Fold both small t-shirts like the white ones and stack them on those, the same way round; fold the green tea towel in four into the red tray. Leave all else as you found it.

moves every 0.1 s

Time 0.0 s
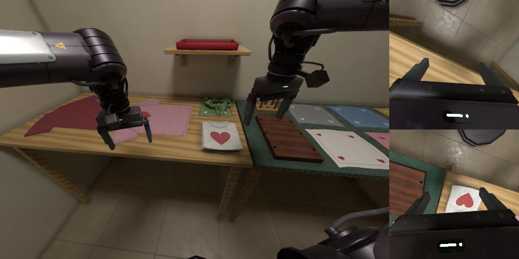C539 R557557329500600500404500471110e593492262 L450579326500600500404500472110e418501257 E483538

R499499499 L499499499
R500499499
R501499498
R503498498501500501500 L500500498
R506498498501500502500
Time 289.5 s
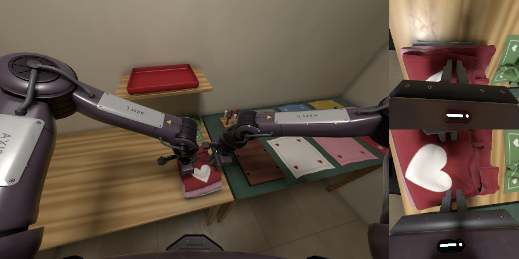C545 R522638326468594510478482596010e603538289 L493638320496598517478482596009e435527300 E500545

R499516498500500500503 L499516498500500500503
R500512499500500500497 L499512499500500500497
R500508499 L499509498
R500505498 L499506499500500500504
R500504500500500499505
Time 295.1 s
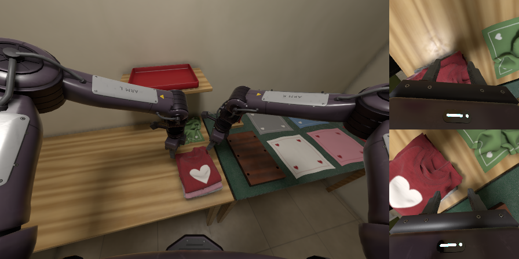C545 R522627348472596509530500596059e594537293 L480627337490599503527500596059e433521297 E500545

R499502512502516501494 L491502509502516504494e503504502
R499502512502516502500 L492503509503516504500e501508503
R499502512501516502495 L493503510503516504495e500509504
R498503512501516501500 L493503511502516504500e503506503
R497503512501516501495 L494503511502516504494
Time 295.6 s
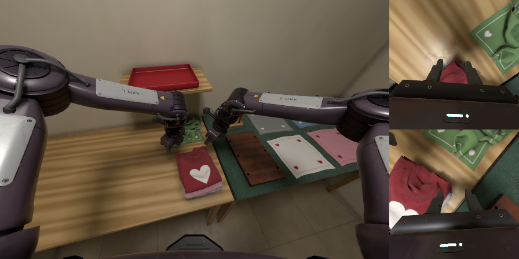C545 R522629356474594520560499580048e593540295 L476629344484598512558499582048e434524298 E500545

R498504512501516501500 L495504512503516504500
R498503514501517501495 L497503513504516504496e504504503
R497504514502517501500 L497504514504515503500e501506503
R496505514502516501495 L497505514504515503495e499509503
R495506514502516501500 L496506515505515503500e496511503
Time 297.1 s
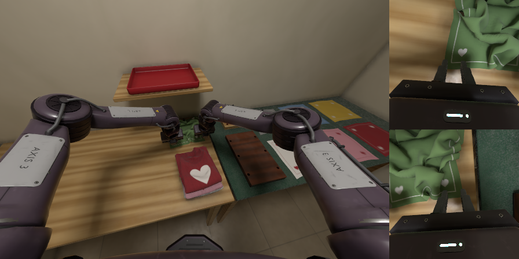C545 R515650381493592538598500519028e567558303 L472650369491592537597500524028e429548302 E500545

R500511500 L500511500
R500506499 L500506499
hold
hold
hold
hold
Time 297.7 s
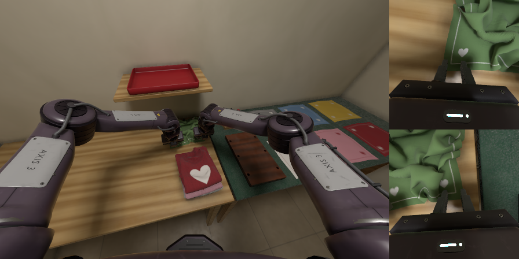C545 R514654382493592538598500519028e565560303 L472654370491592538597500524028e429550302 E500545

R501504498 L500504498
R501508498 L499509498
R500510499 L499510498
R500508499 L499508499
R500506498 L500506499
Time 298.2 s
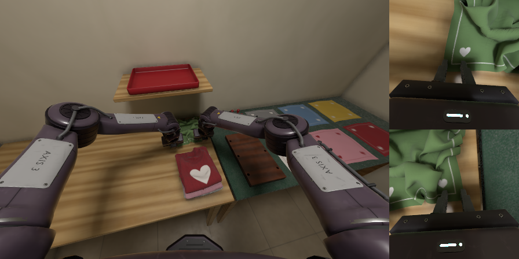C545 R514658382493592538598500519028e564562303 L471658370491592538597500524028e430552302 E500545

R501504498 L499506498
R501505498
hold
R501505498499500500494 L500506498499500501494
hold
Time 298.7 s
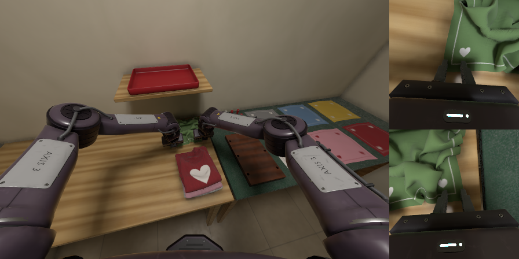C545 R514658383492592539598500519028e563563304 L471658371491592538597500524028e430553304 E500545

hold
hold
hold
hold
R501505498500500500495 L498506498499500500495
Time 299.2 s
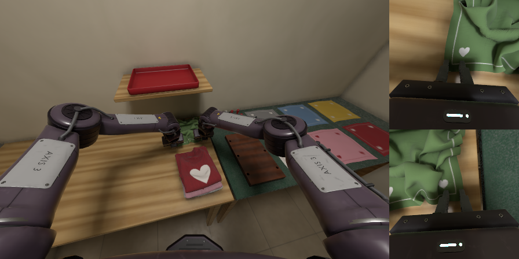C545 R514658383492592539598500519023e563563304 L472658371491592539597500524022e430553304 E500545

hold
R501505498499500500494 L498506498499500501494
hold
R501505498499500500493 L498506497499500500493
R501505498499500500493 L498506497499500500493
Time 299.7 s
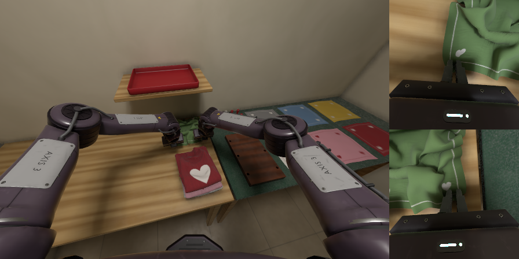C545 R514658383492592539598500519009e563563304 L471658371491592539597499525004e430553304 E500545

hold
L499506498499500501495
hold
hold
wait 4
R501503498 L499504498
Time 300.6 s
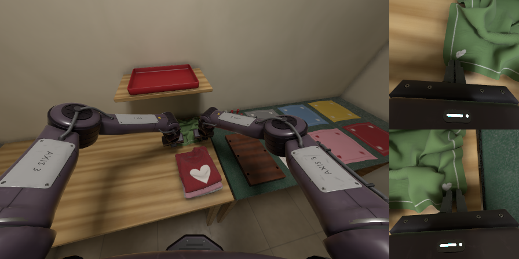C545 R514658383492592539598500519009e563563304 L471658371490592538597500525001e430553304 E500545

R501502498 L499503498
R501500498 L499501498
R501499498 L499500498
R501497498 L499498498
R501496498 L500496498
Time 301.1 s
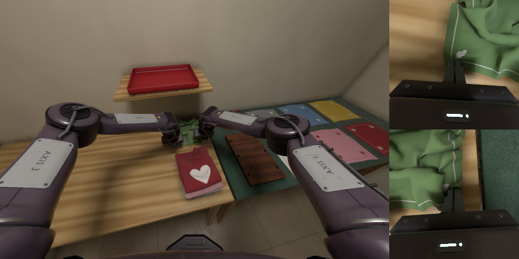C545 R514657382492592538598500519003e564562303 L471657370490592538597500524001e430552303 E500545

R500495498500501500495 L500494498
R500492499 L500492498
R501491498 L500491498
R501491498 L500491499
R501494499 L500494499
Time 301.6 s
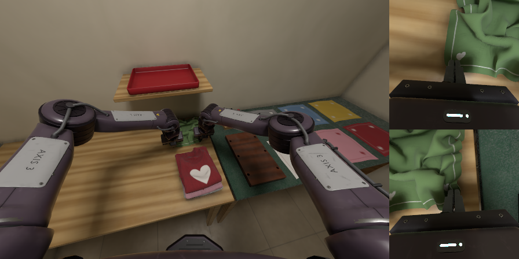C545 R514653382493592539598500519002e565560303 L471653370490592538597500524001e429550302 E500545

hold
hold
R500499498
hold
hold
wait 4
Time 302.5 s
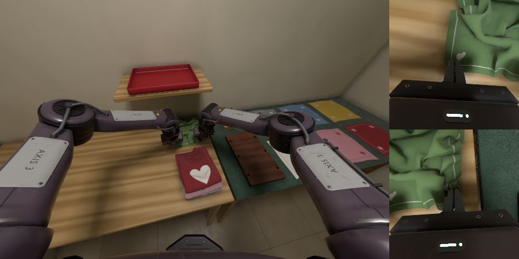C545 R514653381493592538598500519002e566559303 L471653369490592538597500525001e429550302 E500545

R501500498
hold
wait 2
R501494498501500500500 L499494498501501500500
R502488496503499500500 L498488497503501500500
R503481494504500501500 L496482496504501501500
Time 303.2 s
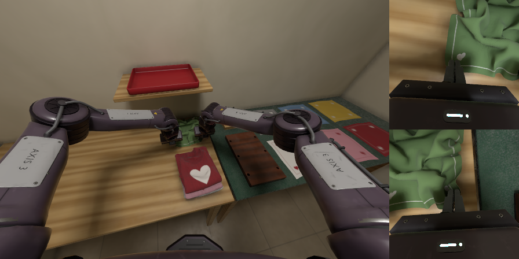C545 R515650380492591541598500519002e568558303 L471650369491591540597500523001e427548301 E500545

R503478493504500501500 L495478494504501501500
R503477492505500501500 L494476494505501501500e490484495
R503477493506500501500e516488498 L492477494506501502500
R503477493506500501500e514487498 L492477493506501502500
R503477493506500501500 L492477493506500502500
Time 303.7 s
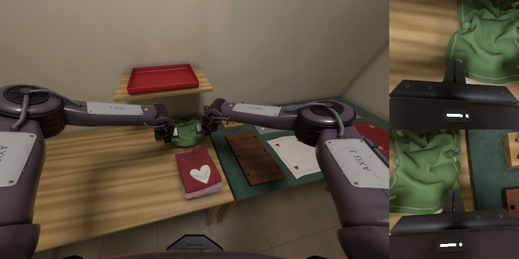C545 R516637377491586550598500519002e579551301 L466637366489586550598500522001e420540298 E500545

R502478493507500502500 L491478493507500502500
R502478493507500502500 L492478493507501501500
R503476493506500501500 L492477493506501501500
R502477493506500501500 L492477493506501502500
R502477494507500501500 L492477494507501502500
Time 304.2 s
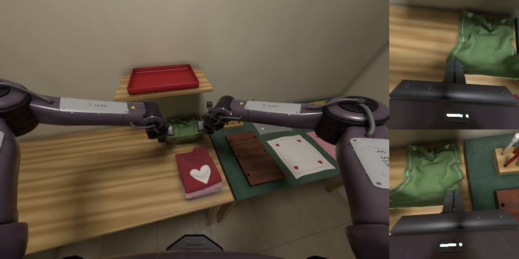C545 R517625374488579561598500519002e588546298 L462625363488579561598500520001e412533294 E500545

R502478494507500501500 L493477494507501501500
R502479495506500501500 L493479494506500501500
R502482496505500501500 L494483495505500501500
R502487497503500501500 L496487497503500501500
R502491498502500500500 L497491498502500501500
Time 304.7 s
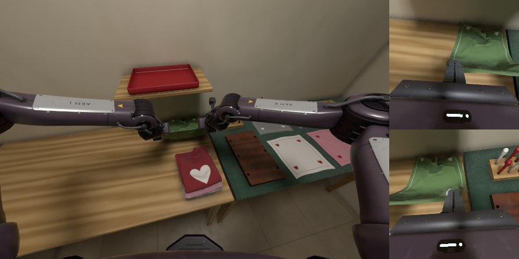C545 R518616372486572568598501519002e593542296 L459616361487573568598499519001e407529289 E500545

R502495499 L498495498
hold
hold
hold
hold
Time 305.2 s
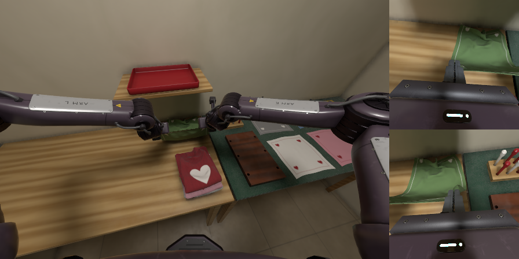C545 R518615372487572568598500519002e593542295 L459615361487572568598500519001e406529289 E500545

hold
hold
hold
hold
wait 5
R500493498502500500500 L500493498501500501500
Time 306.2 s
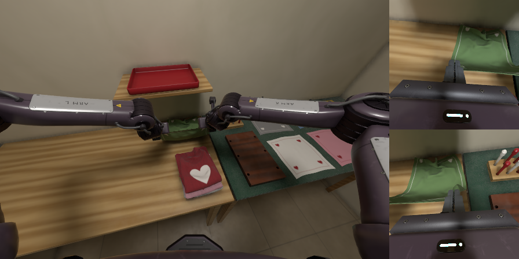C545 R518615372487572568598500519002e593542295 L459615361487572568598500519001e406529289 E500545

R500486498503500501500 L499486498503500501500
R500479497504500501500e502490497 L499479497504500501500
R499474496505500501500 L498474496505500501500e499489494
R499472497505500501500 L498471496505500501500e499487493
R498472497505500501500 L498472497505500501500
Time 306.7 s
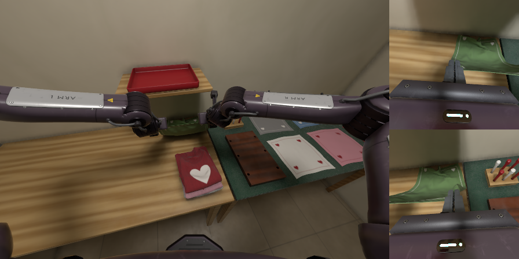C545 R518603371485566573598500519002e596537293 L458603360486567573598500519001e405524285 E500545

R498472497505500500500 L497473497505500502500
R498472497505500500500 L497472497505500502500
R497471497505500501500 L497472497505500501500
R497472497505501501500 L496472497505499501500
R496472497505501501500 L496472496504500501500
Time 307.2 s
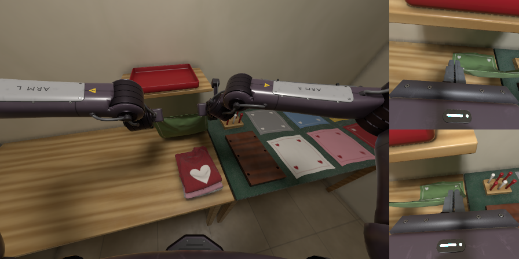C545 R516588370485559579598500519002e597532291 L456588359485559579598500519001e402519281 E500545

R496473496504500500500 L496472497504500501500e497490490
R496472496504500501500 L495472497504500501500
R496472497504500501500 L496472497505500501500
R496472497505500500500e496488498 L496472497505499501500
R496472497505500500500 L495472497504499501500
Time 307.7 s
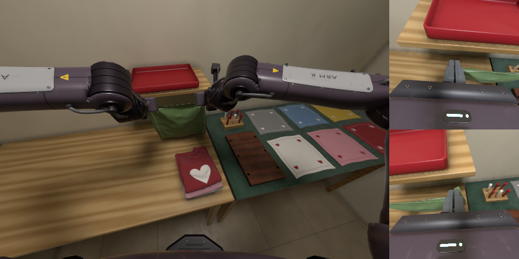C545 R513573369484552584598500519002e596526290 L454573358484552584598500519001e399514275 E500545

R496472497504500501500 L496472497504500501500
R496472497503500501500 L496472497504500502500e499489489
R497472497504500501500 L496472497503500501500e502484486
R497473497504500500500 L497472497503500501500e500488487
R497472497503500500500 L496473497504500501500e498494490
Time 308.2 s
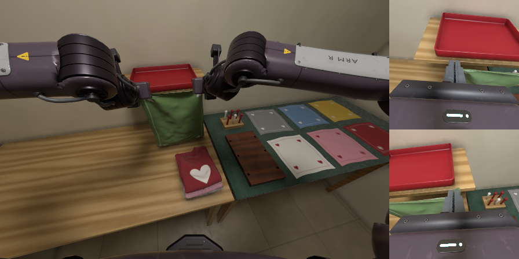C545 R511558368483546587598500519002e595521288 L451558357483546587598500519001e398509267 E500545

R497473498503500501500 L496473498504500501500
R497475498503500501500 L496476498503500501500
R497480498503501500500 L497479498502499501500
R498484498 L499484498502499500500
R499488498502500500500 L499488498
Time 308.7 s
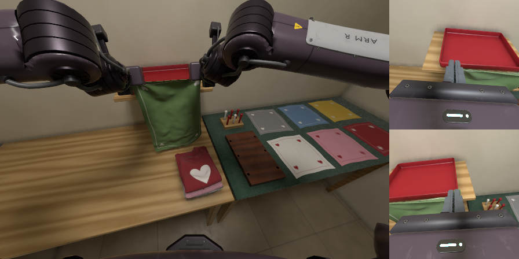C545 R509546368483541589598500519002e593517287 L450546357483541589598500519001e396507263 E500545

L499494498501500501500
hold
L501499499
L501499499500500500500
hold
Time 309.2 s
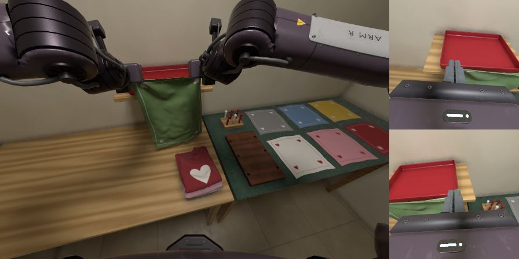C545 R509545368483540590598500519002e593516287 L449545357482541590598500519001e396507263 E500545

hold
hold
hold
hold
hold
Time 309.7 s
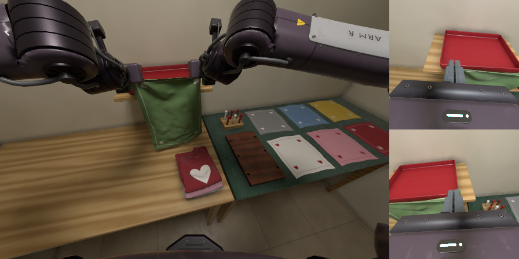C545 R509545368483540590598500519002e593516287 L449545356483541590598500519001e396507263 E500545

hold
hold
hold
hold
hold
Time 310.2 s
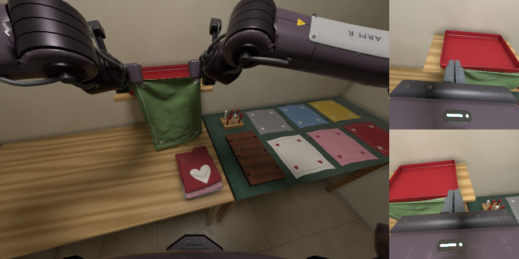C545 R509545368483540590598500519002e593516287 L449545356483541590598500519001e396507263 E500545

hold
hold
hold
hold
hold
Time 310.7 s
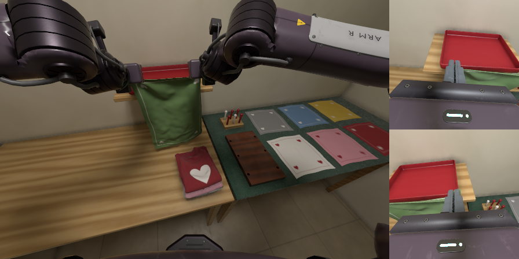C545 R509545368483540590598500519002e593516287 L449545356483541590598500519001e396507263 E500545

hold
hold
hold
hold
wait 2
B499503500
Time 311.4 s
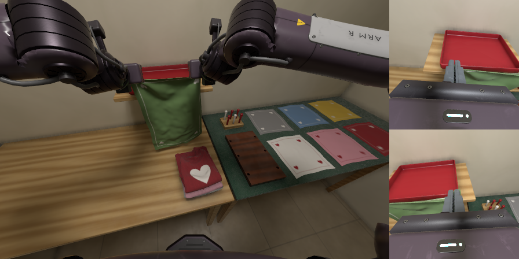C545 R509545368483540590598500519002e593516287 L449545356483541590598500519001e396507263 E500545

B498511500
R500498498500500500500 B496521500
R496498498 B494531500
B492540501
B491547501
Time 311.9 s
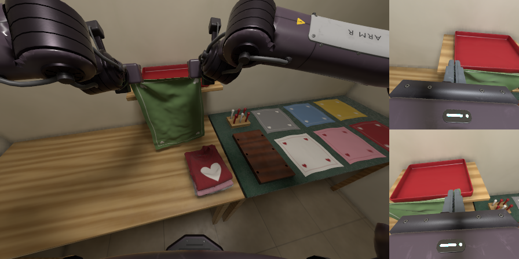C545 R508545368482541590598500519002e594516287 L449545356482541590598500519001e397507263 E500545

B489552500
B489555500
B488557500
B489557501
B489556501
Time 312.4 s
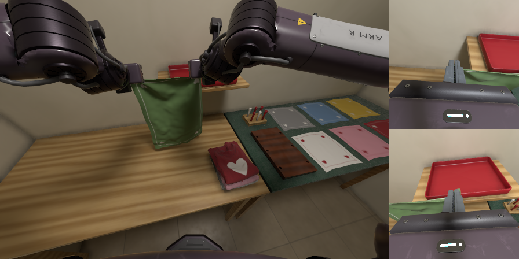C545 R509545368483541590598500519002e596516287 L449545356483541590598500519001e399507264 E500545

B490552500
B490546500
B492539500
B494531500
B496521500
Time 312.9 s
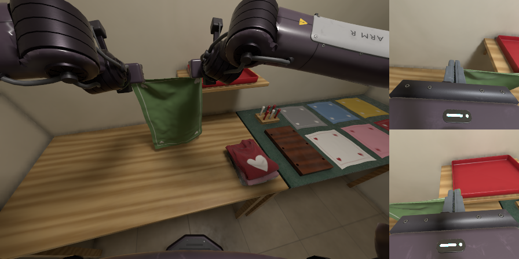C545 R510544368483540590598500519002e594517287 L450545357483541590598500519001e398507263 E500545

B498510501
hold
hold
hold
hold
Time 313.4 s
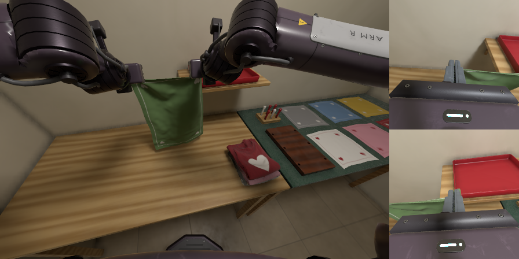C545 R509545368482541590598500519002e592517286 L449545356482541590598500519001e395507263 E500545

hold
hold
hold
hold
hold
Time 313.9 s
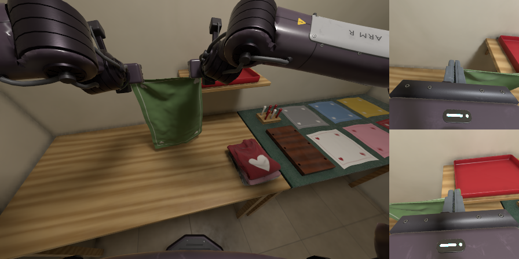C545 R509545368483541590598500519002e593516287 L449545357483541590598500519001e396507263 E500545

hold
hold
R500499498
hold
hold
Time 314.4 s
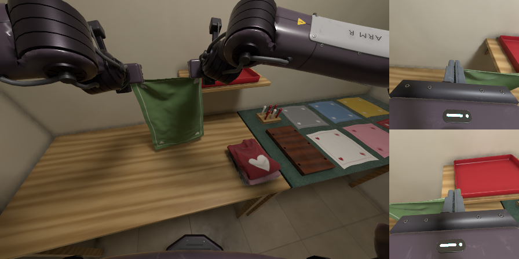C545 R509545368483541590598500519002e593516287 L449545356483541590598500519001e396507263 E500545

hold
hold
hold
hold
hold
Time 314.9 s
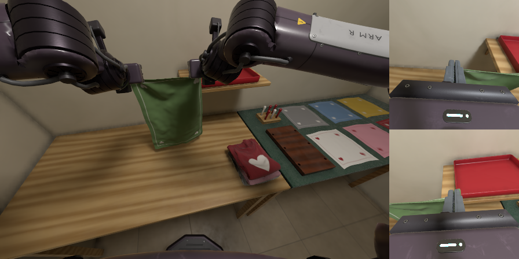C545 R509545368483541590598500519002e593516287 L449545356483541590598500519001e396507263 E500545

hold
hold
hold
hold
hold
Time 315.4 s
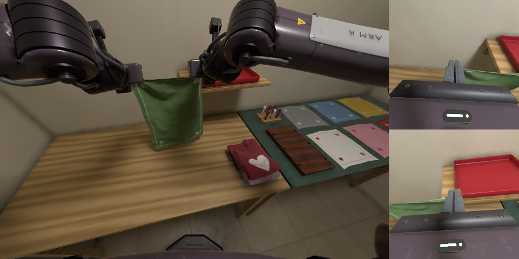C545 R509545368483541590598500519002e593516287 L449545356483541590598500519001e396507263 E500545

hold
hold
hold
R501503497498500499500 L501503496498500500500
R502508496495500499500 L502508494495499499500e504494499
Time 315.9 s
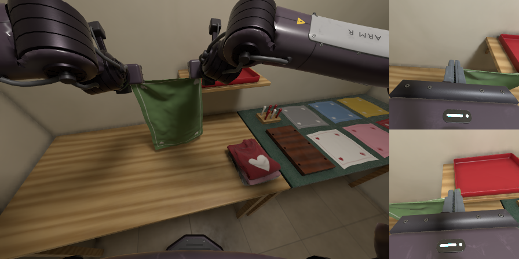C545 R509546367483543589598500519002e593516287 L450546356483543589598500519001e396507263 E500545

R503513493492499499500 L503513491492499498500e507491498
R504517490490499498500 L503516488490499499500e506494500
R504518488489499498500 L504517486489499499500e504497502
R503518486489500498500 L504518484489499498500e504494499
R504517483489500497500e498495499 L504517483489500498500e504493496
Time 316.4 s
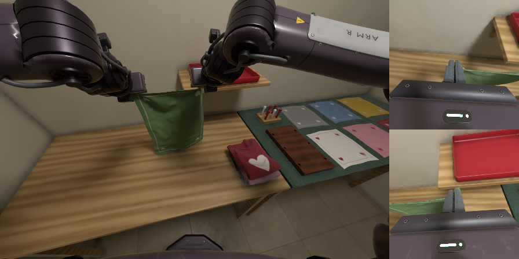C545 R510556362483560578598500521002e592517287 L451555349483560579598500521001e399503261 E500545

R504516480489500497500e498489495 L504516480489500498500e502496497
R505516478489500497500e498488493 L504517479489500498500e500499500
R505517478489500498500e498488494 L504517479489500498500
R505519479489500498500e498489494 L504518479489500497500
R506520479489500497500e497490494 L505519479489500497500
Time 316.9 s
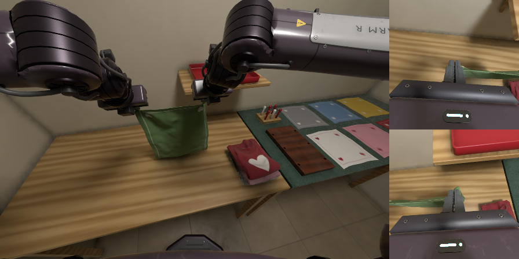C545 R512565352486574566598501521002e592511284 L453565340486574566598500520001e398503261 E500545

R506520479489500497500e497491495 L505520478489500498500e503499501
R505519478489500497500e497491495 L505520477489500498500e505494498
R505519477489500498500e496492495 L505519477489500498500e503497500
R506520477489500498500e497493496 L505520477489500498500e501502504
R506520477489500497500e497498500 L505520478489500498500
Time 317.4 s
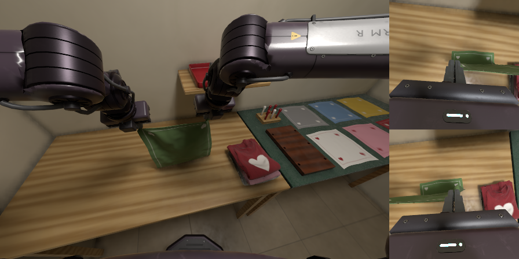C545 R515576340490587549598500520002e590506281 L456576328490586549598500520001e399502260 E500545

R505520478489500497500e498503504 L505520478488500498500
R505520478489500498500e499505505 L505520478489500498500
R505520478490500498500 L504520478490500498500
R506519478491500498500 L504519478491500498500
R505519478491500498500e498501502 L505519478491500498500
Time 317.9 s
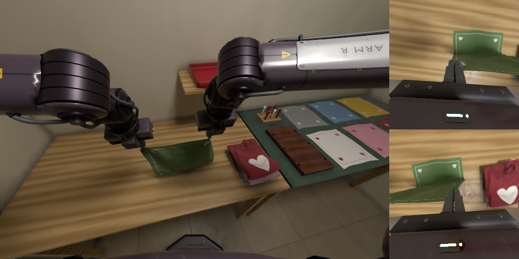C545 R517588327494595529598500520002e590508282 L458588315494595529598500520001e398505263 E500545

R505519478491500498500e496497499 L505519478491499498500
R505519479491500498500e496500502 L504519478491500499500
R505519479491500498500 L504519479491500499500
R505520479491500498500 L505520480491500498500
R505520480491499498500 L505520480491500498500
